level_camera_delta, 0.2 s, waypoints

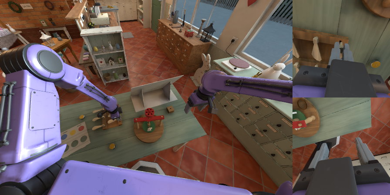R 260 462 284, 0 100 0, 98 0 19, 70. L -203 667 335, 7 100 3, 29 1 -96, 11. Base. Camera 1530, 0 78 62, 100 0 0

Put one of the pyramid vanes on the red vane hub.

R501500499 L533448498499503502490 B500500500
